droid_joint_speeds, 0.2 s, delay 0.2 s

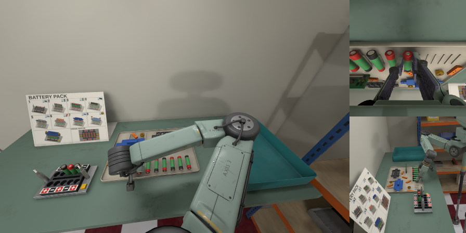R joints 48 102 -89 147 -108 85 -77, 579 119 31, 44 0 -90, 2 100 0, 20. Torso joints 614. Base. Camera 243 -11 559, 81 -10 -58, -12 -99 0

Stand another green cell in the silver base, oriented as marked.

[-0.28, 0.01, 0.38, -0.64, 1.20, 0.19, -0.42, 1.00, 0.000, 0.000, 0.000, 0.00]
